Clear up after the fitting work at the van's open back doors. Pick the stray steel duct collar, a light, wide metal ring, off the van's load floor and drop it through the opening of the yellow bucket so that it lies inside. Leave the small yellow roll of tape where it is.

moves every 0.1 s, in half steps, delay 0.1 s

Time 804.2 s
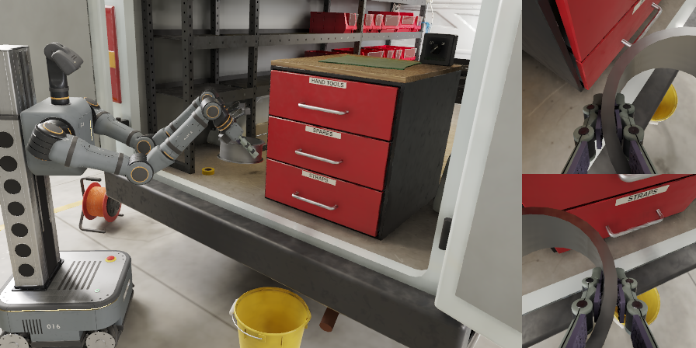C521 R497622630563574525543493410012e399632605 L489626667564576489494490401010e390634677

hold
hold
hold
hold
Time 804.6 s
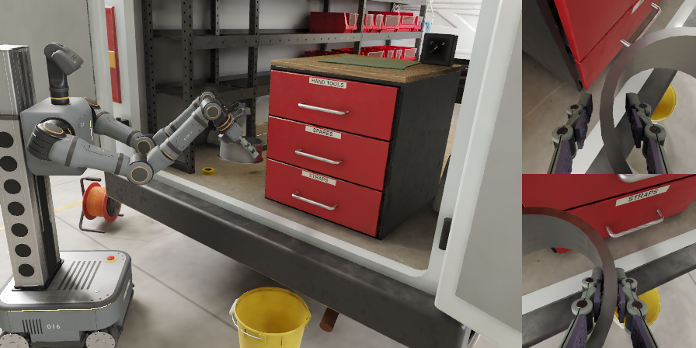C521 R497622630563573525543493410012e400632604 L489626667564576488494489401040e390633677

L494494503500500500514
R496496500 L482470504
R496496498 L468440506
R497498490 L455406507
R497504476500500500500 L448386506500500500540
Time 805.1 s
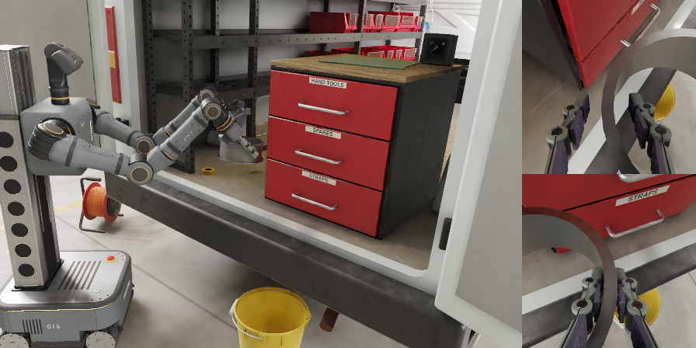C521 R497622630563573525543493410012e400632604 L486621667564576488494489401054e390631677

R502512449 L456372499500498502540
R504520425500500498500 L467364492501498506540
R507528401 L482360484501496508536
R507534384498500498500 L494360479501496508500
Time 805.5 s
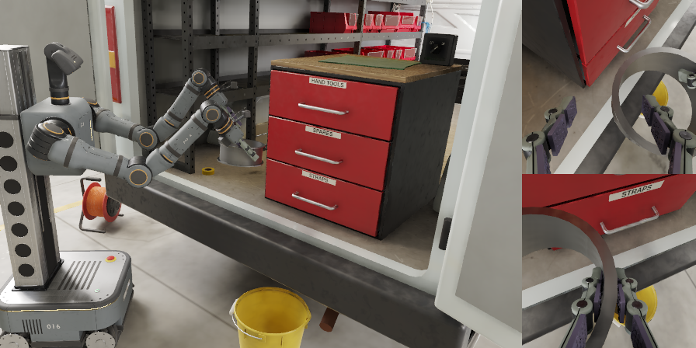C521 R497624621564573525544492410012e400636597 L480601667563577489495489401090e394617677

R508536374498502496500 L502368478501494508500
R507538370 L504380479501494508500
R507538370498502496500 L504406483501496506500
R507536370 L501434490
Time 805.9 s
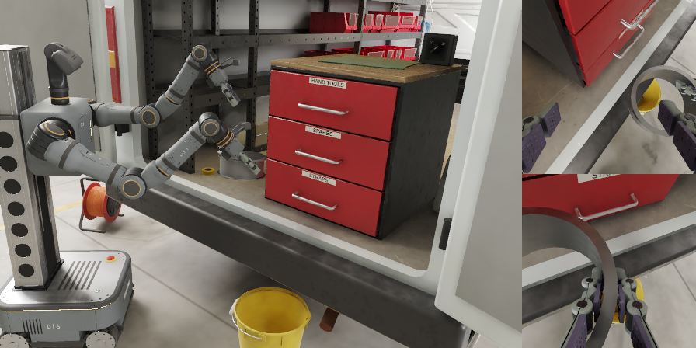C521 R499631601565572523543491410012e398641582 L481580663559581491499490401106e395593679

R508538372498500498500 L499462494
R510538372498500496500
R508538372
R507538370498502496500
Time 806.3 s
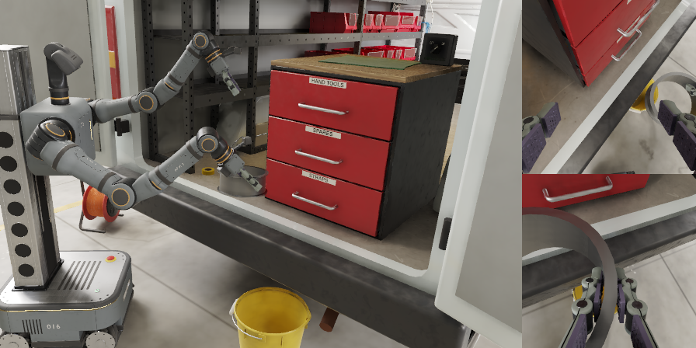C521 R501637583566572523543489410012e396642571 L481574662558581492500490400106e394587679

R507534370498502496500
R508536372496502496500
R507532382
R504528397498502498500
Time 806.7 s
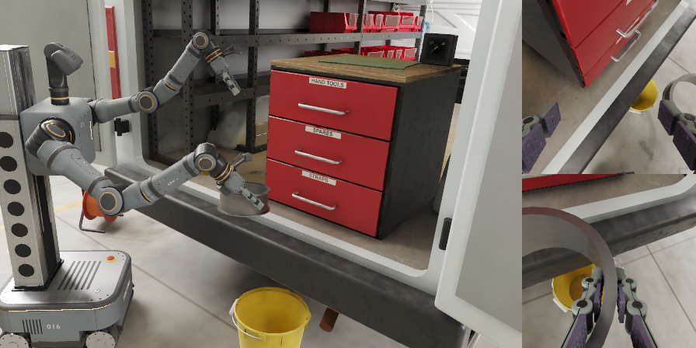C521 R503644560568571521543486411012e392640556 L481574662558581492500490401106e394587679

R503520423
R500512448500502498500
R499504472
hold
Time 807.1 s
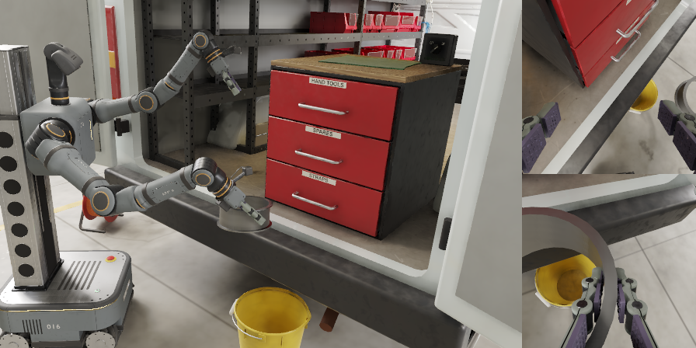C521 R504648547568570520542485410012e391638551 L481574662558581492500490401106e394587679

hold
hold
R496496500
hold
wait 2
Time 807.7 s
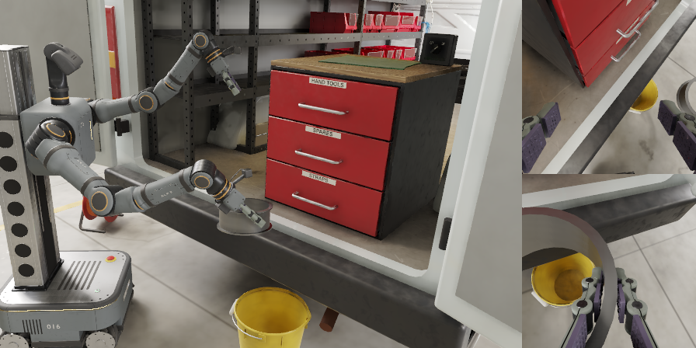C521 R504649546569570520541485410012e390638551 L481574662558581492500490401106e394587679

hold
R496494504 L494498505
hold
hold
L496498502
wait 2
R498498500 L496500502
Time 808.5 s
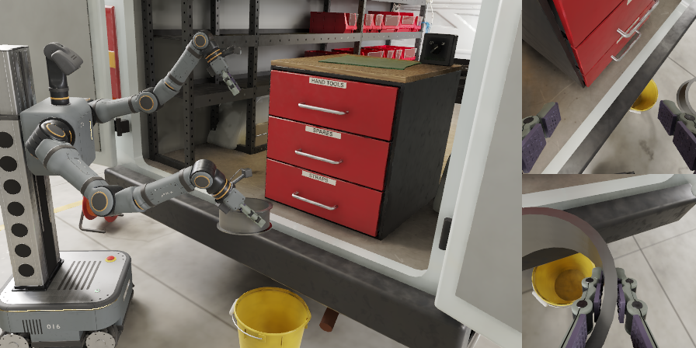C521 R504648546569570520541485410012e390638551 L481574662558581492500490401106e394587679

R498502500e504502504 L496506502e498502500
R498510500e504510504 L496514502e498510500
R496520502e504522504 L496524502e498520500
R496530502e504532504 L496532502e498530500
R496540502e502542504 L496542502e500540500
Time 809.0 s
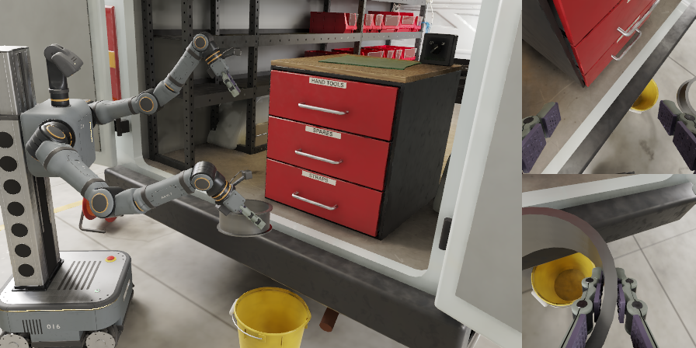C521 R504651546569570520541485410012e390642551 L481577662558581492500490400106e394591679

R498550502e502548504 L496552502e500550500
R498558502e502554504 L496560502e502560498
R498564500e500558502 L496566500e502568498
R496562500e502558502 L496564500e502564498
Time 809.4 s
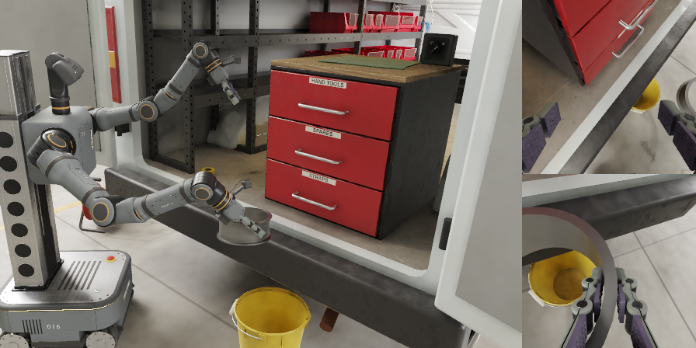C521 R504660546569570520541485410012e390651551 L481585662558581492500490400106e394600679

R496558500e502556502 L496564500e500562500
R496554500e502556502 L496558502e500556500
R496556502e502556504 L496560502e500558500
R498552502e504554504 L498554502e500552500
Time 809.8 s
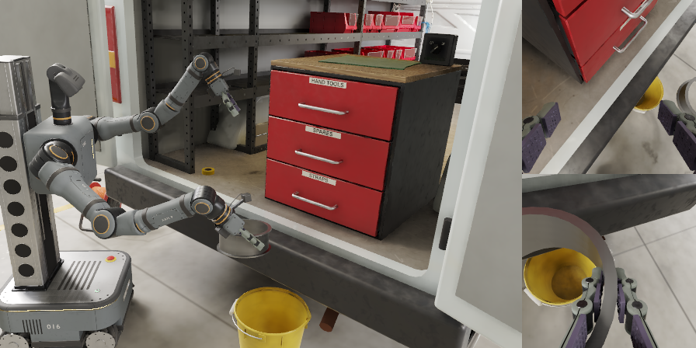C521 R504671546569570520541485410012e390661551 L481596662558581492500490400106e394611679

R498552502e504554504 L498556502e500554500
R498552502e504554504 L496556502e500554500
R496554500e502556502 L496558502e500558500
R496554500e502554502 L496556502e500554500
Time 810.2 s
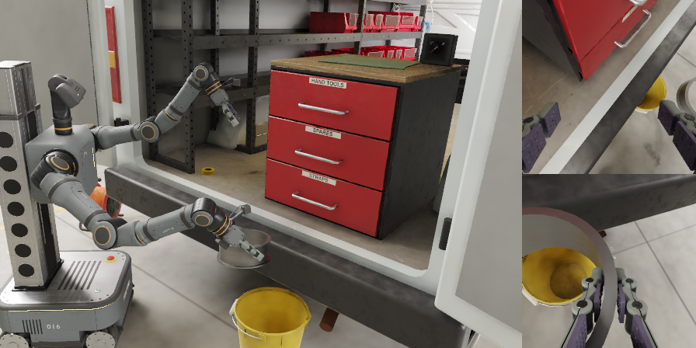C521 R504680546569570520541485410012e390670551 L481605662558581492500490400106e394620679

R498550500e504552502 L496552502e498550500
R498552500e504552504 L496554500e498552500
R498554502e504554504 L496556502e500556500
R498554502e502554504 L498558502e500556500
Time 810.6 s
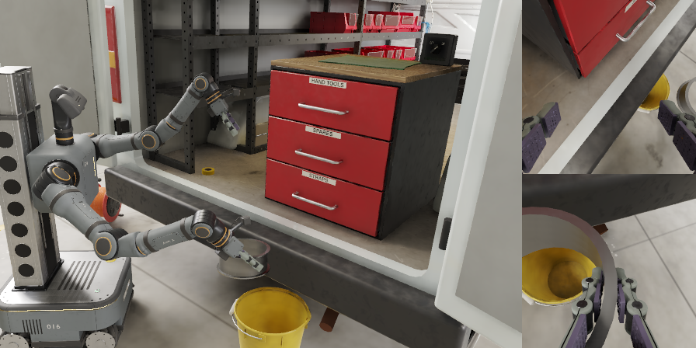C521 R504689546569570520541485410012e390679551 L481615662558581492500490400106e394629679

R496550502e502552502 L498554502e500552500
R496548500e502550502 L496550500e500550500
R496546500e502550502 L496548500e498548500
R498550500e504552502 L496552500e500550500
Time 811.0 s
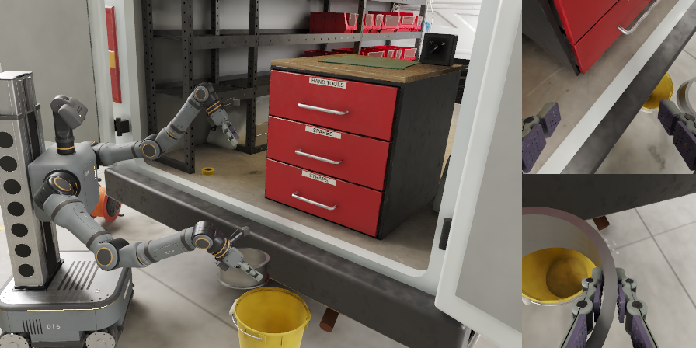C521 R504698546569570520541484410012e390688551 L481624662558581492500490401106e394638679

R498552500e504554504 L498556502e498552500
R498556502e504556504 L498560502e500558500
R498554502e502556502 L498558502e500558500
R498552502e502554502 L496556502e500556500
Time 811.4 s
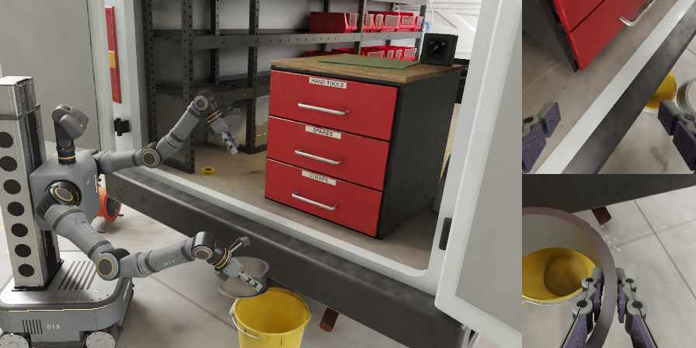C521 R504706546569570520541485410012e390695551 L481632662558581492500490400106e394645679

R498550500e504552502 L496552502e498552500
R498552500e502554502 L496554502e500554500
R498552500e502554502 L498554502e500552500
R498552500e502554502 L498554500e500554500
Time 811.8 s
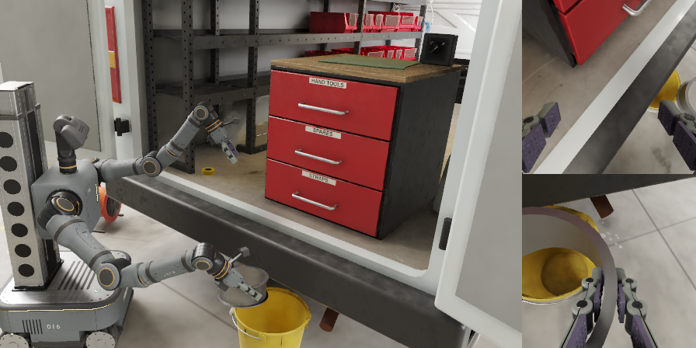C521 R504717546569570520541485410012e390707551 L481642662558581492500490400106e394657679

R498550500e502554502 L498554500e500554500
R498550500e502554502 L496554500e500552500
R498546502e504552502 L496550502e498548500
R498540502e506550501 L498544502e496538502
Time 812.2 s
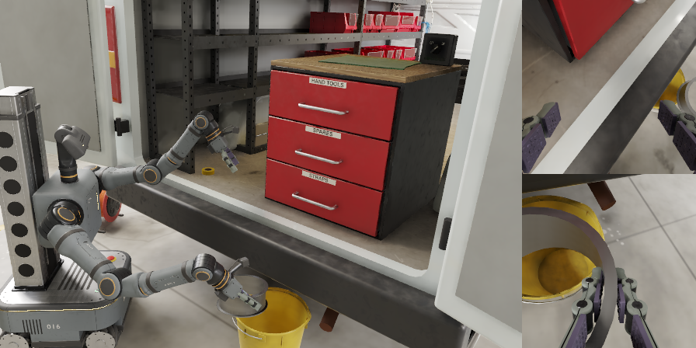C521 R504726546569570520541485410012e390716551 L481651662558581492500490401106e394666679

R498530502e504540502 L498534502e496530502
R498520500e504528502 L498524502e498522500
R498510500
hold
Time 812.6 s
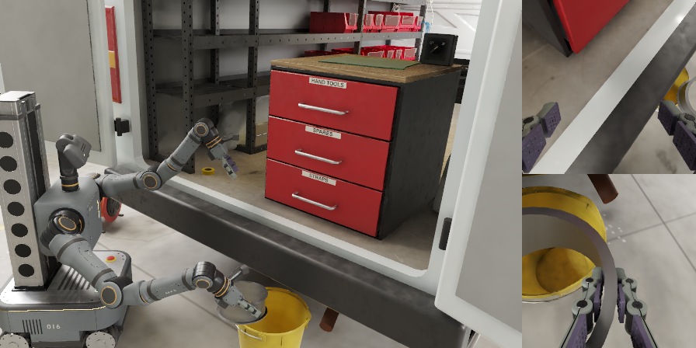C521 R504731546569570520541485410012e391721551 L481657662558581492500490400106e393669679

hold
hold
R503502506498504502500
R509504509498510502500
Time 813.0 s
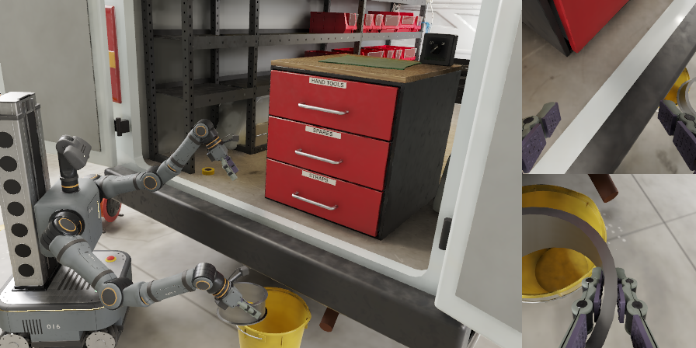C521 R504732546569570519541484410012e391722552 L481657662558581492500490401106e393670680

R520510520494520505500
R531516529491530507500
R541520540487536510500
R548520547485538508500
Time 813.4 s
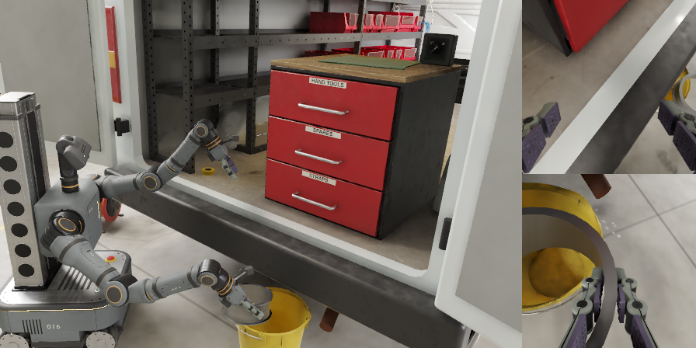C521 R508735550568573506529481406012e395721559 L481657662558581492500490400106e394670679

R555522558478536504500
R560522570474530501500
R559522578471512491500
R555522578472494483500
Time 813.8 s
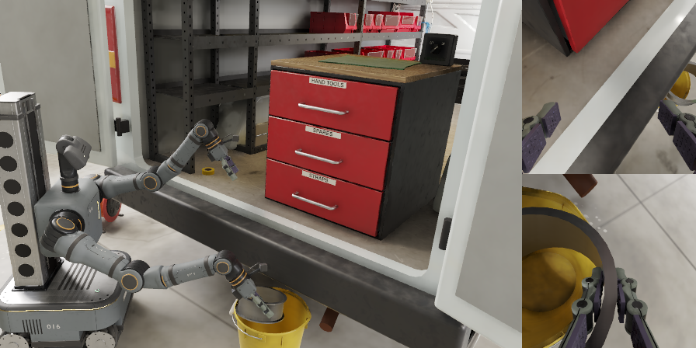C521 R518740559566574484513469406012e401716575 L481657662558581492500490400106e394670679

R544522569475478479500 L496498500
R535524556479470476500
R525526545485466474500
R518530538487462473500
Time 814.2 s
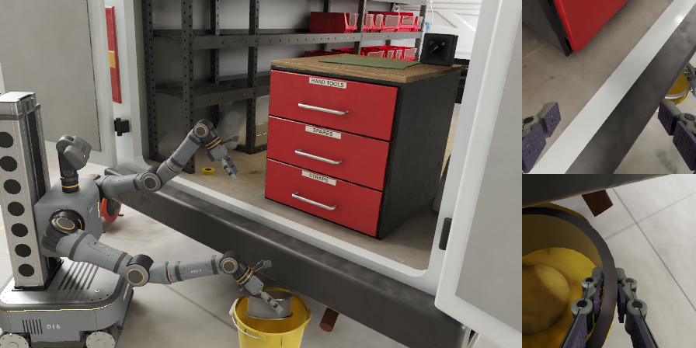C521 R525744569576563485520455413012e400720580 L481657662558581492500490401106e394670679

R514532531489462473500
R511536525491464475500
R506536517494470479500
R504538514496476484500
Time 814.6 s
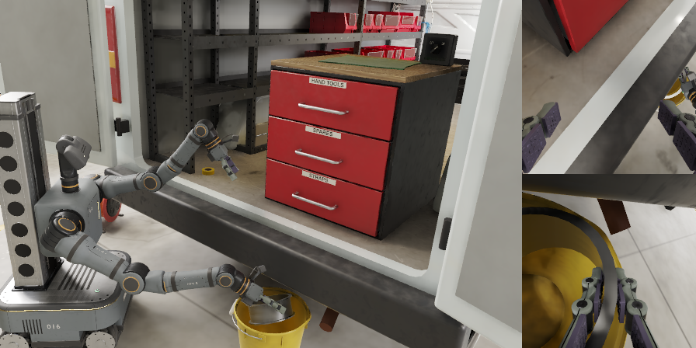C521 R527750574586551498530447421012e397726578 L481657662558581492500490401106e394670679

R501532508499484490500
R499524506499492494500
R498514502
hold
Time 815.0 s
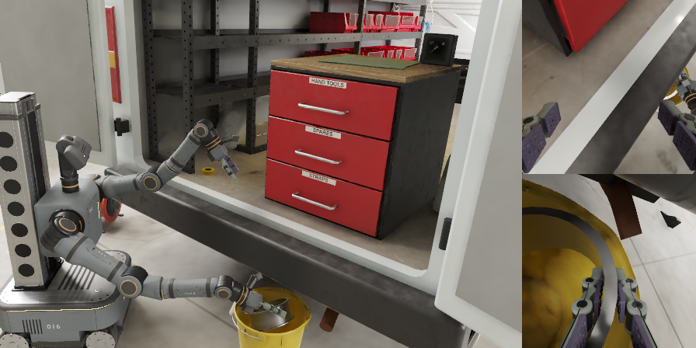C521 R527756575588547503532444424012e396728577 L481657662558581492500490401106e394670679

hold
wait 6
R495494511500500500514
R490494519500500500529
R485496530
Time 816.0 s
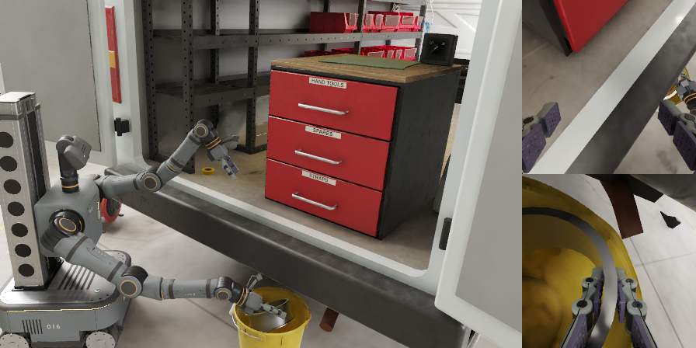C521 R527756575588547503533444424012e395729578 L481657662558581492500490401106e394670679

R485496532502500500540
R489496523502500500540
R494494515502500500528
hold
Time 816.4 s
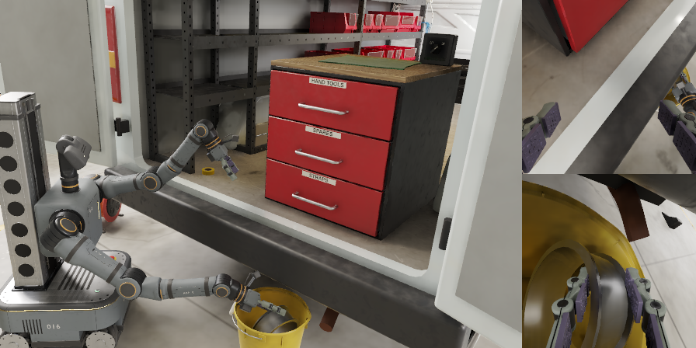C521 R525755580588547504532444424053e394732579 L481657662558581492500490401106e394670679

hold
hold
R496496500500500500513
R486480500
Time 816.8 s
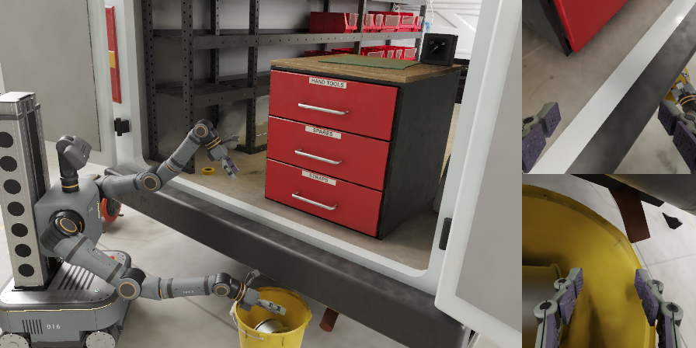C521 R525755580588547504533445423063e393732579 L481657662558581492500490401106e394670679

R474462499498500500539
R456434499
R441414499
R433402497
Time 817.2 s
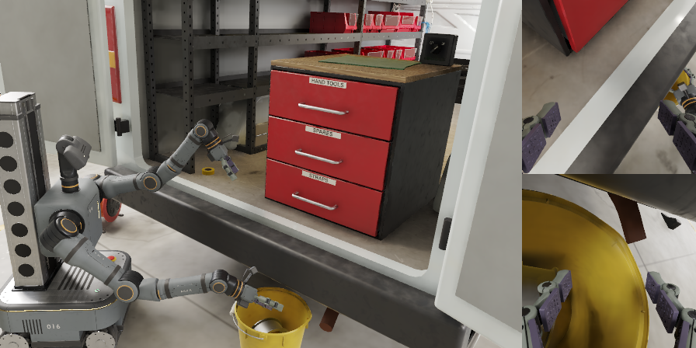C521 R521749580588547503533444424097e389737578 L481657662558581492500490401106e394670679

R433404497
R445420498
R460440499
R476464499
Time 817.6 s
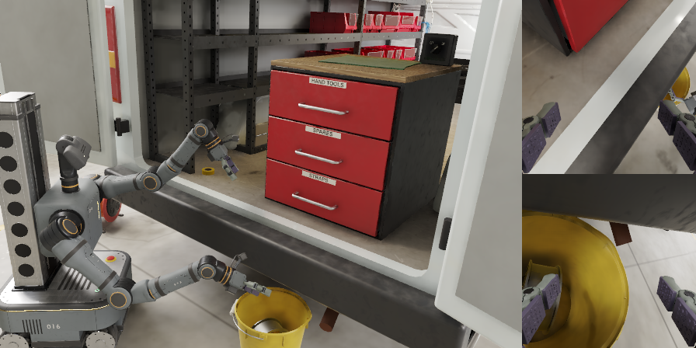C521 R511735580588547503532444424106e386741575 L481657662558581492500490401106e394670679

hold
hold
hold
hold
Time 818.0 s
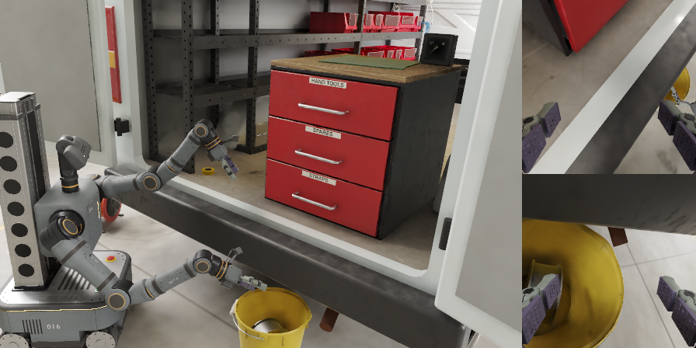C521 R509732579588547503533444424106e385741575 L481657662558581492500490401106e394670679

hold
hold
R500498500
hold
